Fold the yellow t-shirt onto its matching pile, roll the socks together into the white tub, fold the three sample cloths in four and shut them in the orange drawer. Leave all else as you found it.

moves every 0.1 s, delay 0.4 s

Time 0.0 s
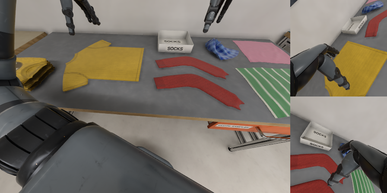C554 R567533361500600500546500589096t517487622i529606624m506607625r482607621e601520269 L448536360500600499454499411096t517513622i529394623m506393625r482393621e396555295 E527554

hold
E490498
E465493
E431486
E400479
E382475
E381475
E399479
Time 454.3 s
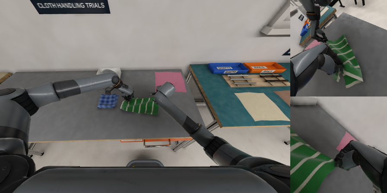C552 R533648364500600500499500600000t517540624i524554626m506554625r487548620e584614266 L475644352489599500401489496000t516463624i524448625m506449625r487453621e403564290 E500552

R504505498 L503514498500500497500
R504504498 L503514496500500497500
R504503498 L503512495501500497500
R504503498 L503512495501500498500
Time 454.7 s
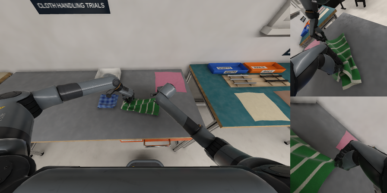C552 R534650364500600500499500600000t517540624i524554626m506554625r487548620e584614265 L476650352493600500400493496000t516463624i524448625m506449625r487453621e404568290 E500552

R503503498 L503511495500500498500
R503503498 L502509495500500498500
R503502498e504499499 L502507496500500498500
Re504499501
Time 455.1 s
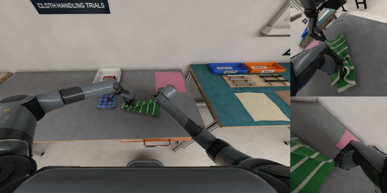C552 R536651363500600500499500600000t517540624i524554626m506554625r487548620e585615263 L478656350497600500400497496000t516463624i524448625m506449625r487453621e404571289 E500552

hold
R500500499499501500500 L500500500
hold
R500500500500500500500
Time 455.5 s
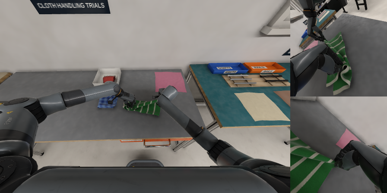C552 R537652363500600500499500600000t517540624i524554626m506554625r487548620e587615262 L479660348500600500400500496000t516463624i524448625m506449625r487453621e404574288 E500552

hold
hold
hold
hold
Lt503480493i499509496m500504497r500498500
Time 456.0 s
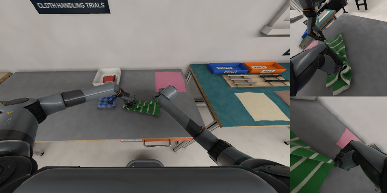C552 R537652362500600500500500600000t517540624i524554626m506554625r487548620e587614263 L479659348500600500400500496000t516463624i524448625m506449625r487453621e404574288 E500552

Lt502493497i500499499m500495499r499492501
Lt501508499i501489499m500485500r498480502
Lt501514500i502484501m500485500r499485500
Lt501516500i502484499m500487500
Lt500509500i501491500m500494500r499493499
Lt500503500i500498499
hold
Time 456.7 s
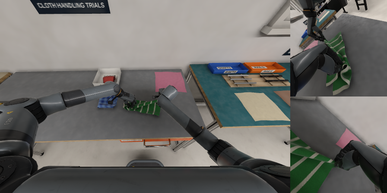C552 R537652362500600500500500600000t517540624i524554626m506554625r487548620e587614263 L479659348500600500400500496002t516462623i524445625m506443624r487444622e404574288 E500552

Lr500499500
hold
L500499500
hold
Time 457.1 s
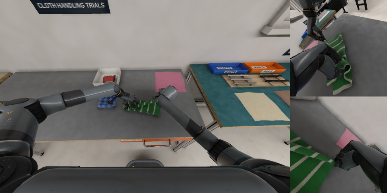C552 R537652362500600500500500600000t517540624i524554626m506554625r487548620e587614263 L479659348500600500400500496030t517476623i526430624m506430624r485431621e404574288 E500552

L500499500
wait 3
L500498500
L500489500500498500500
L500479501500496500500
L500479502500494500500
L500484502500493500500
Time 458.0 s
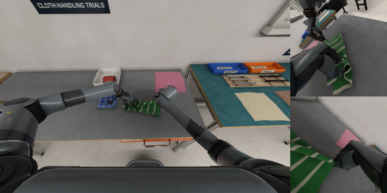C552 R537652362500600500500500600000t517540624i524554626m506554625r487548620e587614263 L479659348500600500400500496029t517476624i526431624m506430624r485430621e404574288 E500552

L500490502500491500500e495489499
L500493504500489500500e495491498
L500494505500487500500
L500495505500485500500
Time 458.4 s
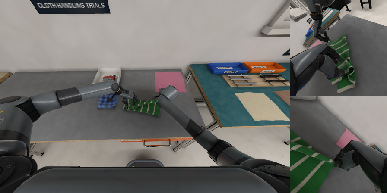C552 R537652362500600500500500600000t517540624i524554626m506554625r487548620e587614263 L479652349500600500401500489029t517476624i526431624m506430624r485430621e402570287 E500552

L499496506500483500500
L499497506500483500500
L499497507501482500500
L500498507501481500500
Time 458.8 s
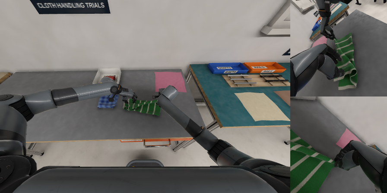C552 R537652362500600500500500600000t517540624i524554626m506554625r487548620e587614263 L479649351500600500404500471029t517476624i526431624m506430624r485430621e399567286 E500552

L500499507501481499500
L499499507500482499500
L499501507500482500500
L499501507501482500500
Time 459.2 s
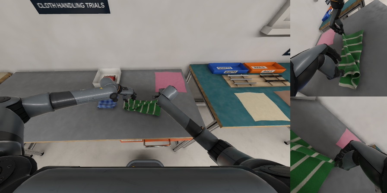C552 R537652362500600500500500600000t517540624i524554626m506554625r487548620e587614263 L478647354500600500415500448029t517476624i526431624m506430624r485430621e398567284 E500552

L499502507501483500500
L499502506500484500500
L499503506500484500500
L500504506500485500500
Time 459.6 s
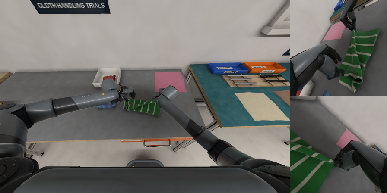C552 R537652362500600500500500600000t517540624i524554626m506554625r487548620e587614263 L478647357500600500432500427029t517476624i526431624m506430624r485430621e398573281 E500552

L500505505500486500500
L500505505501486500500
L499506504501487500500
L500508504500489500500
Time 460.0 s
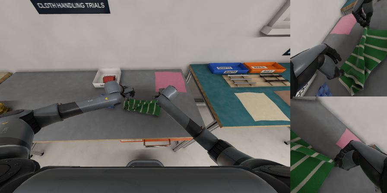C552 R537652362500600500500500600000t517540624i524554626m506554625r487548620e587614263 L478648359500600500452500412029t517476624i526431624m506430624r485430621e400580280 E500552

L500513503500490500500
L500515503500491500500
L500510502
hold
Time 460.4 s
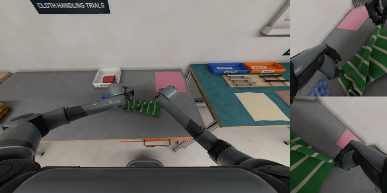C552 R537652362500600500500500600000t517540624i524554626m506554625r487548620e587614263 L478651361500600500470500405029t517476624i526431624m506430624r485430621e403586279 E500552

hold
L500500499
hold
hold
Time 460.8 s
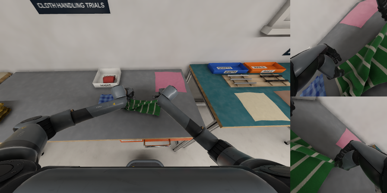C552 R537652362500600500500500600000t517540624i524554626m506554625r487548620e587614263 L478655363500600500480500402029t517476624i526431624m506430624r485430621e407590279 E500552

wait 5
L499503500
L499506499
L499508497
L499508497
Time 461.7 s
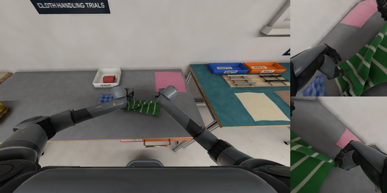C552 R537652362500600500500500600000t517540624i524554626m506554625r487548620e587614263 L478656362500600500480500402029t517476624i526431624m506430624r485430621e407590279 E500552

L499507498
L500506498
L500504499
hold
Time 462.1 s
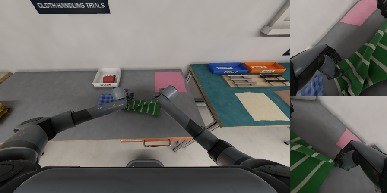C552 R537652362500600500500500600000t517540624i524554626m506554625r487548620e587614263 L478658362500600500480500402029t517476624i526431624m506430624r485430621e407591278 E500552

hold
hold
hold
L500503500
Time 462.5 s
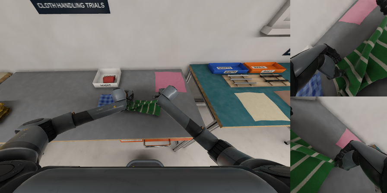C552 R537652362500600500500500600000t517540624i524554626m506554625r487548620e587614263 L477660361500600500480500402029t517476624i526431624m506430624r485430621e407592277 E500552

L500506500
L500507499
L500506500
L500506500
L499506500
hold
L499505500
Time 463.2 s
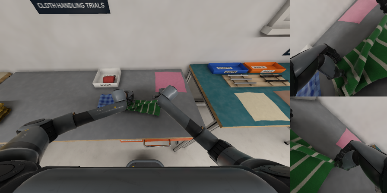C552 R537652362500600500500500600000t517540624i524554626m506554625r487548620e587614263 L477662361500600500480500402029t517476624i526431624m506430624r485430621e408593277 E500552

L499504500t501499500
hold
hold
L499503500
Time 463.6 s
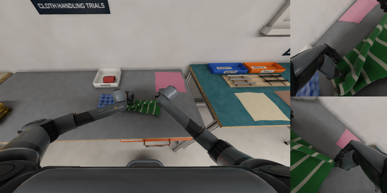C552 R537652363500600500500500600000t517540624i524554626m506554625r487548620e587614263 L478663362500600500479500402029t516477623i526431624m506430624r485430621e408593278 E500552

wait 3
Li500499500r500501500
L499503499t500495500i500503500m500505500r500505500
hold
L499504498m500505500r500505500
L498504498t501496500i500503500m500505500r500505500
L498503498t501496500i500503500m500505500r500505500
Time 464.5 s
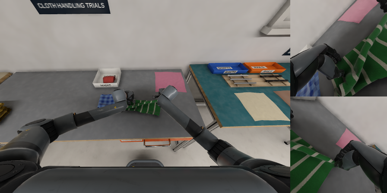C552 R537652363500600500500500600000t517540624i524554626m506554625r487548620e587614263 L478663361500600500479500402029t517476623i526430624m506430625r485431621e408593277 E500552

L498503498t501496500i500503500m500505500r500505500
L499504498t500496500i500503500m500505500r500505500
L499504498t500496500i500504500m500505500r500505500
L499503498t500496500m500505500r500505500
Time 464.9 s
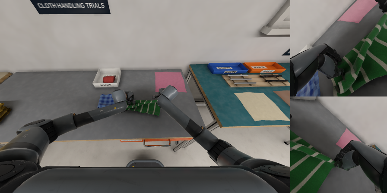C552 R537652363500600500500500600000t517540624i524554626m506554625r487548620e587614263 L477663361500600500479500402019t516472623i525434624m506437625r486437621e408593277 E500552

L498504498t501495500i500504500m500506499r500506500
L498504497t501495500i500504500m500506499r501506500
Li500504500m500502499r501506500
L499504497t500499499i500504500
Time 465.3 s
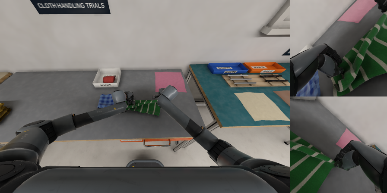C552 R537652363500600500500500600000t517540624i524554626m506554625r487548620e587614263 L477662360500600500479500402011t516468624i525439624m506442625r487444621e407593276 E500552

L499504498i500505500
Li500505500
Li499506500
Li499506499
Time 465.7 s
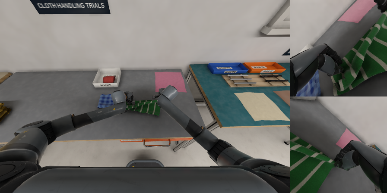C552 R537652363500600500500500600000t517540624i524554626m506554625r487548620e587614263 L477662359500600500479500402005t517466624i524442625m506445625r487451621e407593276 E500552

hold
Lt501491498i500505498m500502499
Lt502484496i499507497m500504498
Lt502480494i499509496m500506498
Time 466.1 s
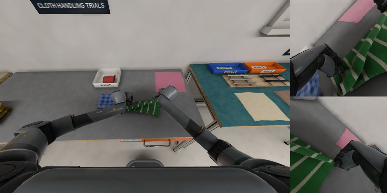C552 R537652362500600500500500600000t517540624i524554626m506554625r487548620e587614263 L477662359500600501479501402004t516467623i524447625m506445625r487452621e407594275 E500552

Li499510496
R500498501 L498501500500499501500t502482494
R500494501 L498494500500498501500i499511496m500506498
R500489500 L498487500499498501500t503482493m500506497
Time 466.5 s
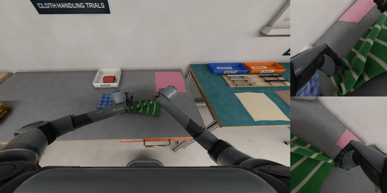C552 R537652363500600500500500600000t517540624i524554626m506554625r487548620e587614263 L477662359501600500479500402001t516465623i524450625m506445624r487452621e407594275 E500552

R501486500 L498480501499497500500i499512495
R500484500 L498476501500496500500t503481493
R499482500 L497475501500496500500m500505498
R498481499 L497475502500497500500
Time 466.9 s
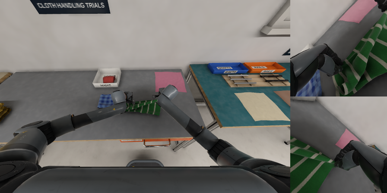C552 R537651362500600500500500600000t517540624i524554626m506554625r487548620e587614263 L477661358500600500481500402000t516464623i524449625m506447625r487452621e406593275 E500552

R497481500 L496475503500496500500
R496482500 L495475502500496500500e495489504
R495482499 L494475501500496500500e494488504
R494482499 L493477501500496501500
